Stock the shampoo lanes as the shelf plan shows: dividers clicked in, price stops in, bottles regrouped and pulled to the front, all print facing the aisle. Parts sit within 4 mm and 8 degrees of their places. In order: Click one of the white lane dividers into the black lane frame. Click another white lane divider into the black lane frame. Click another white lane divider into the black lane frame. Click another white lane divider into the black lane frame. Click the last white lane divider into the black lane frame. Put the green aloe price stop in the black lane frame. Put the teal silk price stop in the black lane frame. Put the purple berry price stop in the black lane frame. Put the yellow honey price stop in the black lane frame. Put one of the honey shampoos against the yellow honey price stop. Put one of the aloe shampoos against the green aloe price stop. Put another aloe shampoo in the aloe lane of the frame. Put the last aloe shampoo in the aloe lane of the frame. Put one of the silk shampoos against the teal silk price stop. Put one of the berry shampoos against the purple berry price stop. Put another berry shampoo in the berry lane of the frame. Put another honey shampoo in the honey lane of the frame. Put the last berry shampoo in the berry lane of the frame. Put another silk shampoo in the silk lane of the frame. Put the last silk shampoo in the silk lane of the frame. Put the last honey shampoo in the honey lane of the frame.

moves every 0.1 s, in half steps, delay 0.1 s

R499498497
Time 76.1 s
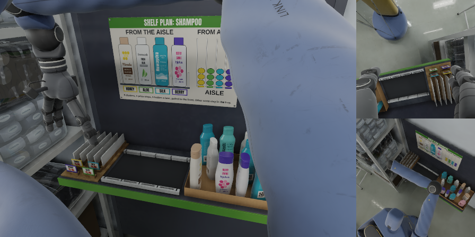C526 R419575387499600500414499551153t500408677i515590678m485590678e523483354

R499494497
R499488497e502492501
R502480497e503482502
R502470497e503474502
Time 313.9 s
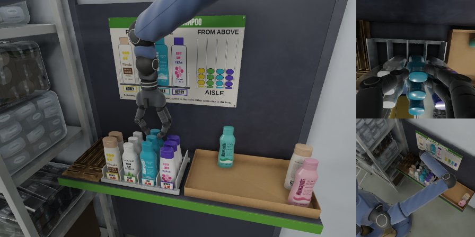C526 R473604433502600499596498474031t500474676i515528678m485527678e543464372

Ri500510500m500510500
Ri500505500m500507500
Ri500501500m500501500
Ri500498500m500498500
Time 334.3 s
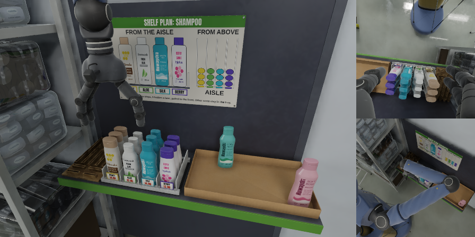C526 R452565384500600500402500521135t500421677i515578678m485578678e548441359

hold
hold
hold
hold
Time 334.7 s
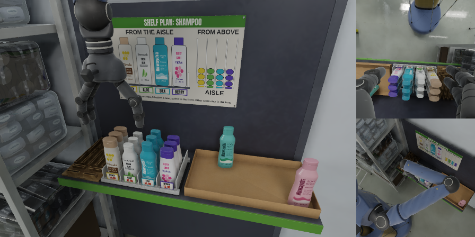C526 R452565384500600500403500524135t500421677i515578678m485578678e549440359

hold
hold
hold
hold
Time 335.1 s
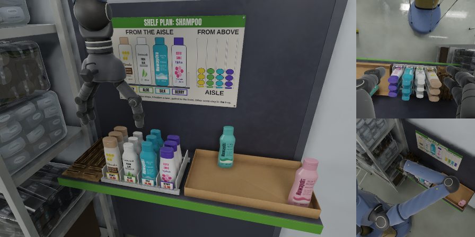C526 R452565383500600500403500524135t500421677i515578678m485578678e549440359

hold
hold
hold
hold
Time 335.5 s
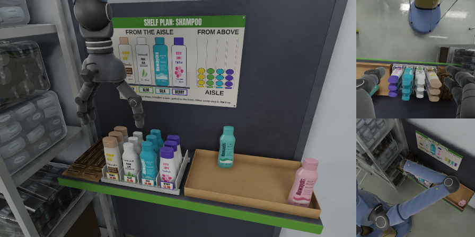C526 R452565384500600500403500524135t500421677i515578678m485578678e549440359

hold
hold
hold
hold
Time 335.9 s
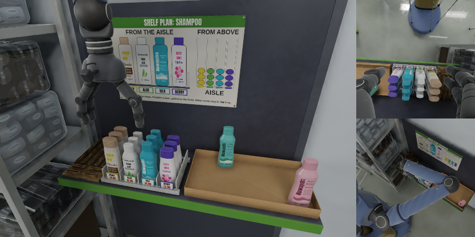C526 R452565384500600500403500524135t500421677i515578678m485578678e549440359

done
